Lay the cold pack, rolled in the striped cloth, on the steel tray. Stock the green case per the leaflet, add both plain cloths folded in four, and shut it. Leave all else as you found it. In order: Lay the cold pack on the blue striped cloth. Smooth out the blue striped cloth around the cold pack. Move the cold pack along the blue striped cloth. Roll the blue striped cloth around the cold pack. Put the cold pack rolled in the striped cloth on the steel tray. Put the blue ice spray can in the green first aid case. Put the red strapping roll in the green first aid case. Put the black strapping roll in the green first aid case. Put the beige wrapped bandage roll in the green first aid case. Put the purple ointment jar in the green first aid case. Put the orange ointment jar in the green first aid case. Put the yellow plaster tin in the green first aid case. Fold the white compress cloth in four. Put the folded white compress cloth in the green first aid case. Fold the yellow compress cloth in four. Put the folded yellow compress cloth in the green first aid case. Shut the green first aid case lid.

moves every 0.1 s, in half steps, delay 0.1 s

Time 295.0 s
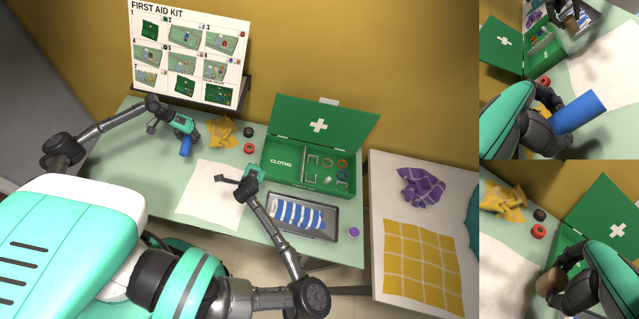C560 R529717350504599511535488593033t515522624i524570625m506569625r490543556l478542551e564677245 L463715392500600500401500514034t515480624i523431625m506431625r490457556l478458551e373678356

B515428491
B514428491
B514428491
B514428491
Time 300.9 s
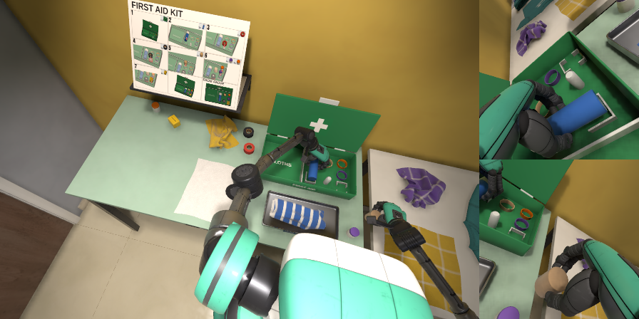C560 R642717316505599511543488589033t516521624i524570625m507569625r490543556l478542551e664677210 L600740381500600500403500524034t514480624i524431625m506430625r490457556l478458551e516682334

hold
hold
L498500501
L498504501
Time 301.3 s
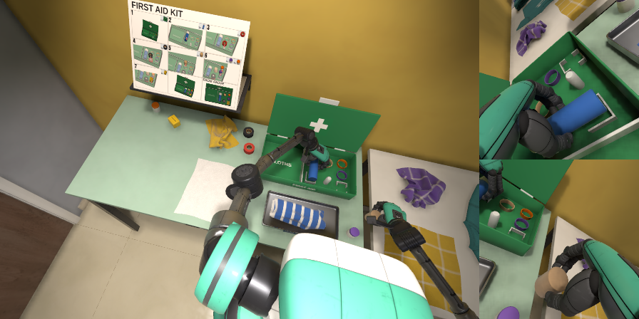C560 R642717316505599511543488589033t516521624i524570625m507569625r490543556l478542551e664677210 L600740381500600500403500524034t515480624i523430625m506430625r490457556l478458551e516682334

L499508498
L499508498
L500508500
L500506500
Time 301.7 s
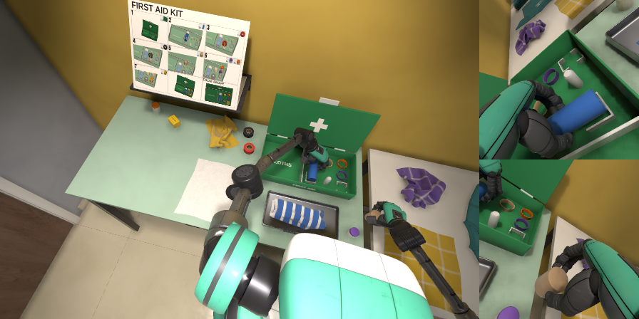C560 R642717316505599511543488589033t516521624i524570625m507569625r490543556l478542551e664677210 L599742381500600500403500524034t515480624i523430625m506430625r490457556l478458551e516683333

L500506500
L500508500
L499508498
L499508498
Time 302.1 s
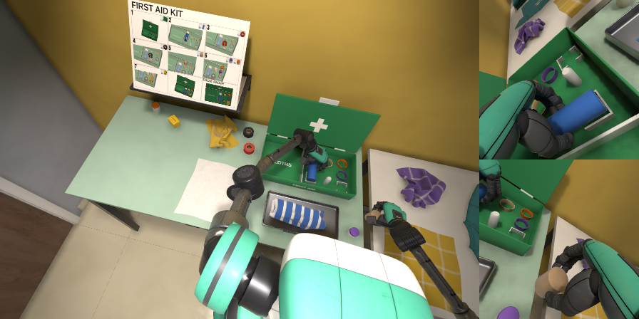C560 R642717316505599511543488589033t516521624i524570625m507569625r490543556l478542551e664677210 L599744381500600500403500524034t515480624i523430625m506430625r490457556l478458551e517684333

L498508501
L498508501
L500508500499500503500
hold
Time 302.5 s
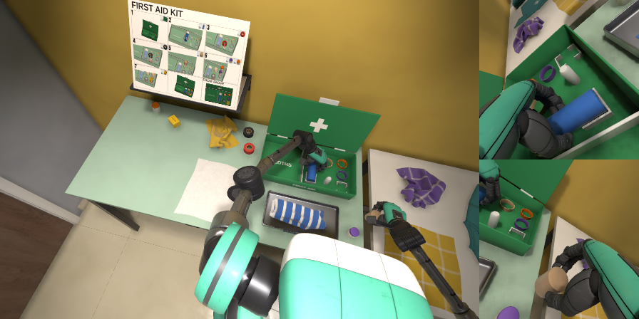C560 R642717316505599511543488589033t516521624i524570625m507569625r490543556l478542551e664677210 L599746381500600500403500524034t515480624i523430625m506430625r490457556l478458551e518684332

L499502498
hold
hold
L500502500502500499500t501484496i500508498m500507498
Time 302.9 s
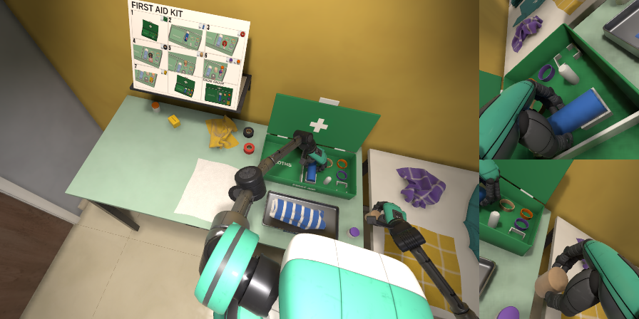C560 R642717316505599511543488589033t516521624i524570625m507569625r490543556l478542551e664677210 L599746381499600499403500524034t515480624i523430625m506430625r490457556l478458551e519684332

Lt500495499i500503499m500502499
Lt500501500i500499500m500499500
Lt500501500i499498500
Lt500501500i500498500m500498500
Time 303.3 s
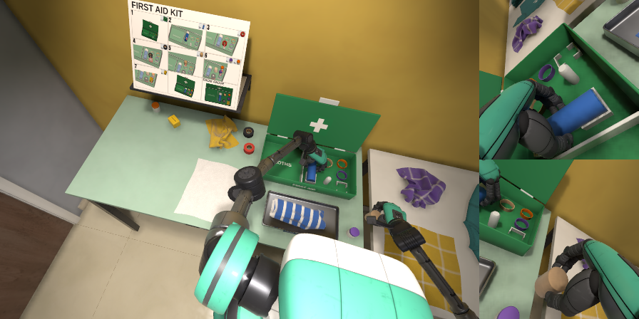C560 R642717316505599511543488589033t516521624i524570625m507569625r490543556l478542551e664677210 L599746381500600500403500524037t515481624i524429625m506429625r490457556l478458551e518684332

Lt500502500i500497500m500497500
L498500501499498498500t500506500i500494500m500493500r500501501l500501501
Lt500507500i500494500r500500503l501503503
Lr500501504l500501504
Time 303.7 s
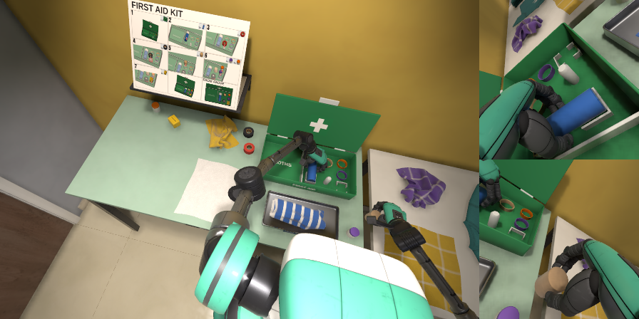C560 R642717316505599511543488589033t516521624i524570625m507569625r490543556l478542551e664677210 L599746381500600500403500523041t515482624i524426625m506426625r490457556l478459551e518684332

Lt501507500m500498500r500501503l501501503
Lt501507500r500503504l501500505
Lt501507500r500502504
Lt501508500
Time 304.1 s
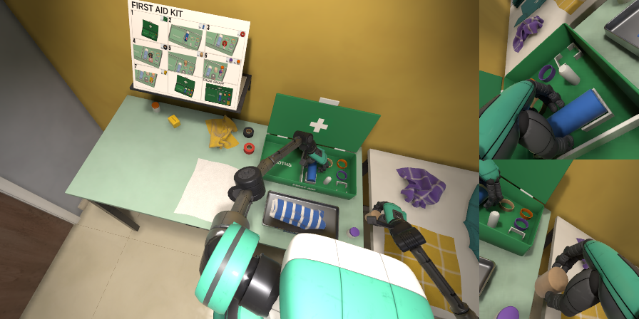C560 R642717316505599511543488589033t516521624i524570625m507569625r490543556l478542551e664677210 L600747380500600500403500523047t515484624i524422625m506421625r490460562l479461556e518684332

L494494502r500500502l500500502
L494488502t501508500r500500502
L494478502t501508500r500500502
L494468502t501509500e485486511
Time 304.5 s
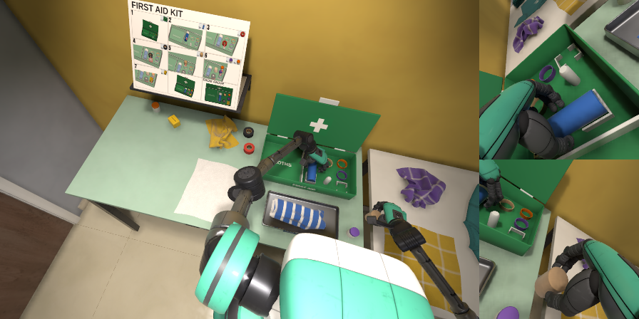C560 R642717316505599511543488589033t516521624i524570625m507569625r490543556l478542551e664677210 L600745380500600500403500523048t515485624i524422625m506421625r490460565l478461559e517684333

L496466501500500500500t500506500
Rm499492498 L496464501
L498464501t500503500
L500466500t500498500
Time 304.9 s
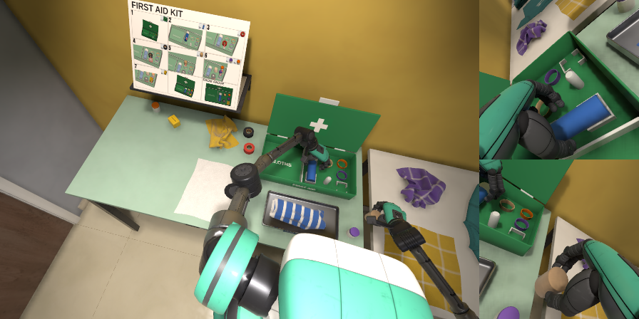C560 R642717316505599511543488589033t516521624i524570625m507569625r490543556l478542551e664677210 L599739381500600500403500523054t516491624i524422625m506421625r490460566l478461559e514682334

L500474500t499494500
L500482500t499494500
hold
Lt500498500
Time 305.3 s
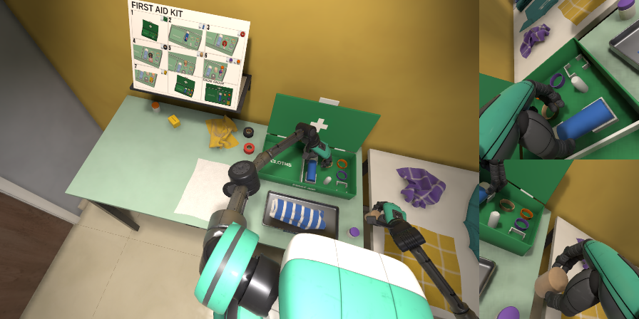C560 R642717316505599511543488589033t516521624i524570625m506569625r490543556l478542551e664677210 L599734381500600500403500523051t515488624i524422625m506421625r490460566l478461559e513680335

hold
Lt500499500
L499498498t500503500i500496500m500497500
L497488499t500508500i500491500m500491500
L494476500500496500500t500511500i500488500m500489500
